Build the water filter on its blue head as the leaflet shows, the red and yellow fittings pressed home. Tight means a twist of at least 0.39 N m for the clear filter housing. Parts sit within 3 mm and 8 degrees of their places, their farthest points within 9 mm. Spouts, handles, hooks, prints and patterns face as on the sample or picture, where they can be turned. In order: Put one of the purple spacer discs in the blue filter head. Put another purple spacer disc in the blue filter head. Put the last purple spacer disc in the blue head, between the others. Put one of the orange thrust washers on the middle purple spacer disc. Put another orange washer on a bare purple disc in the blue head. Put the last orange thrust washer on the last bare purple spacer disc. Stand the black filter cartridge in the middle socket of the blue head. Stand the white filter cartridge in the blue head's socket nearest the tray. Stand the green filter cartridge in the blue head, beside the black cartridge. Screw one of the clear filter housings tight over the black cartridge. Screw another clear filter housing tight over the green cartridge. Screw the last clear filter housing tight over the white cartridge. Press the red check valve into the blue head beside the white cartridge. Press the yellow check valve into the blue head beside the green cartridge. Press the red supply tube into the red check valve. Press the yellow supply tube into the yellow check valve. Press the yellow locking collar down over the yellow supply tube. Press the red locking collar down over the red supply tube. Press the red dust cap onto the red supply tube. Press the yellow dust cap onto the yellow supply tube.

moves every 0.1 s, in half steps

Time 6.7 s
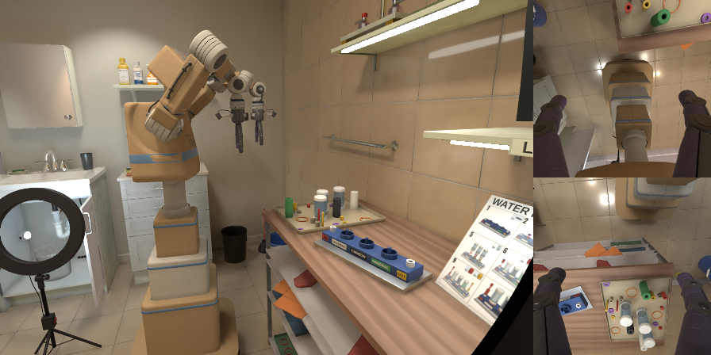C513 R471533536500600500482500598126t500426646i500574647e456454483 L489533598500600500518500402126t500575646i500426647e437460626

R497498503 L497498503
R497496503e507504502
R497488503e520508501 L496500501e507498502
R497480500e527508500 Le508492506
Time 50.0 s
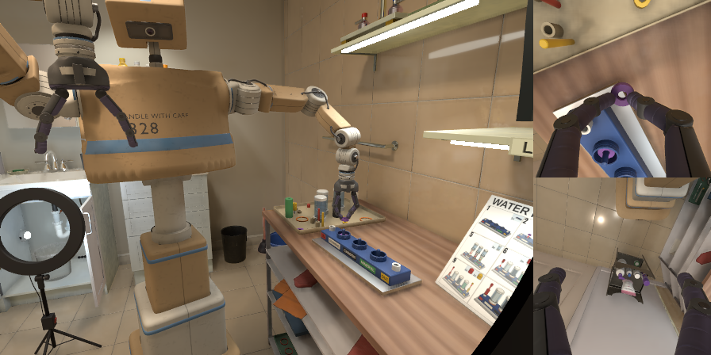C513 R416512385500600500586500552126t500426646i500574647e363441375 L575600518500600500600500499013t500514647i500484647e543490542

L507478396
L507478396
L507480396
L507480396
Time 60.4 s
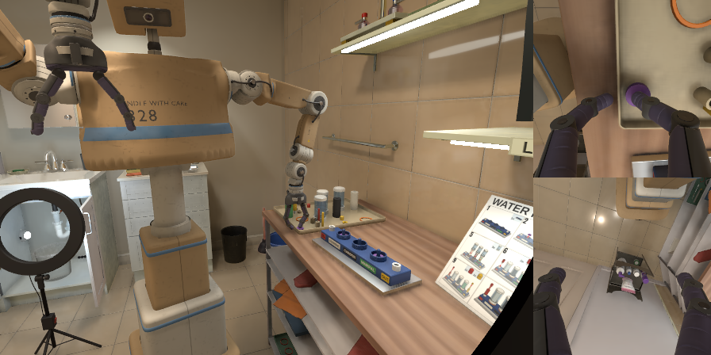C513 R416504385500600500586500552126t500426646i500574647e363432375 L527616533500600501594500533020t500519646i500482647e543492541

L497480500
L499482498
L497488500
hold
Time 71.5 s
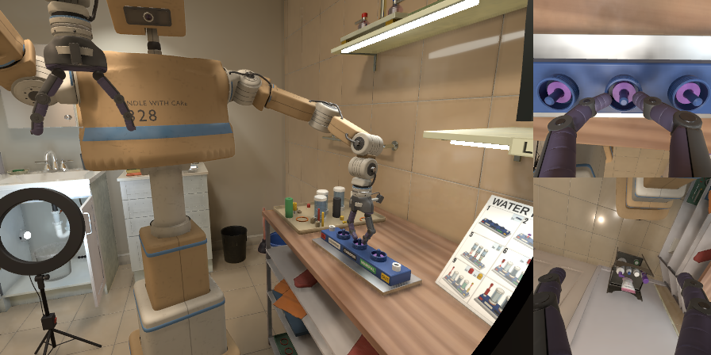C513 R416504385500600500586500552126t500426646i500574647e363432375 L574602471501600500543500410023t500520646i500480646e549505510

L497490500i500497501
L497480500t500504501
L496466501t500501500
L496456501t500499500i500501500
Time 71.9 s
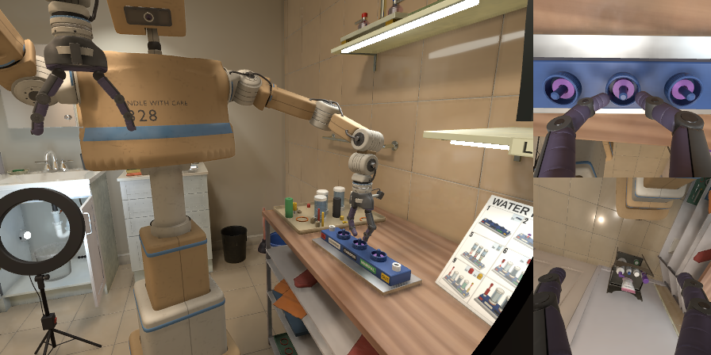C513 R417504385500600500586500552126t500426646i500574647e363432375 L573598471501600500543500410029t500523646i500478647e549503511

L496460501
L496470501
L497484500
hold
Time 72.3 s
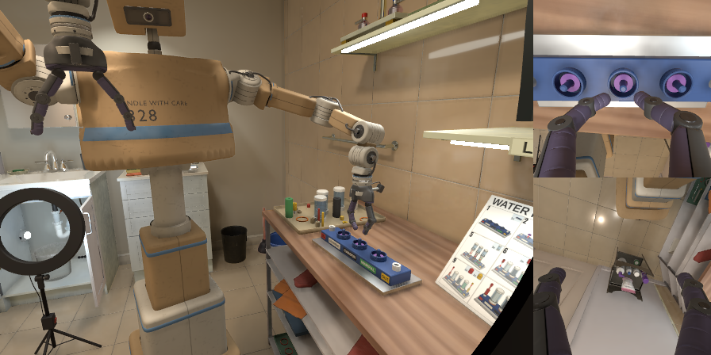C513 R416504385500600500586500552126t500426646i500574647e363432375 L574593471501600500543500410026t500522646i500479647e550500513

hold
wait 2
L496496501
L494496502
hold
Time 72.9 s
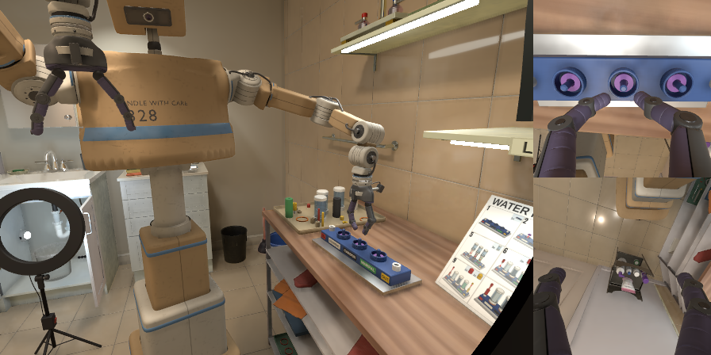C513 R416504385500600500586500552126t500426646i500574647e363432375 L573593471501600500543500410026t500522646i500479647e550500513

hold
hold
B496501500
B484504500
B471507499
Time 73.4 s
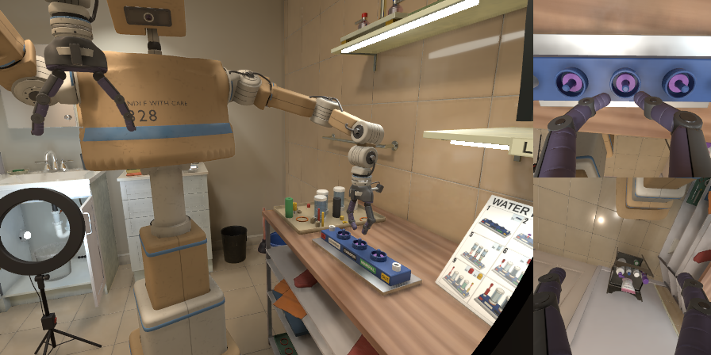C513 R416505386500600501586500552126t500426646i500574647e362432378 L573593472501600501543500410026t500522646i500479647e549500516

B464509499
B467508499
B481505500
hold
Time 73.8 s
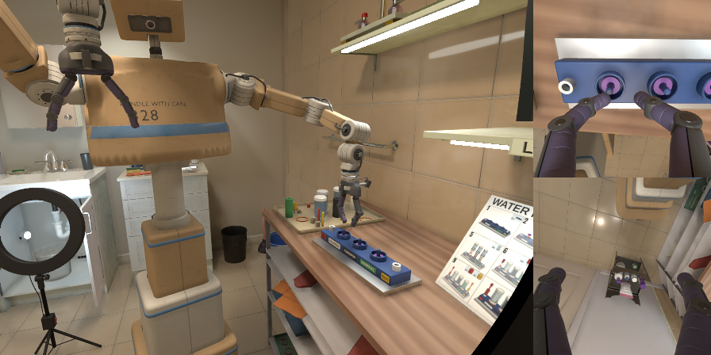C513 R411503402500600499586500552126t500426646i500574647e358432390 L568593487501600500543499410026t500522646i500479647e546500527

hold
hold
hold
hold
